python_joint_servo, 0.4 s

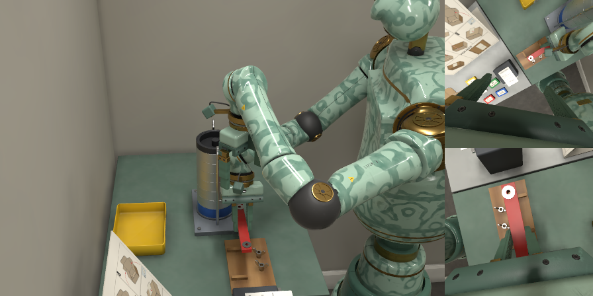R joints 47 -4 -54 73 80 -106 -14, 441 93 105, -7 33 -94, 98 22 0, 25. L joints 85 46 -58 110 157 -155 94, 435 233 377, 0 0 -100, -55 -83 0, 110. Torso joints 370. Base. Camera 362 1235 1043, 10 -85 -52, -99 -12 1
right.servo_j([0.822, -0.062, -0.943, 1.278, 1.390, -1.852, -0.244])
right.gripper.move(0.025)
left.servo_j([1.482, 0.804, -1.015, 1.922, 2.739, -2.697, 1.648])
left.gripper.move(0.110)
torso.move(0.370)
base.move(0.000, 0.000, 0.000)

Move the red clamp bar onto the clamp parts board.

right.servo_j([0.823, -0.125, -0.955, 1.127, 1.307, -1.730, -0.353])
right.gripper.move(0.015)
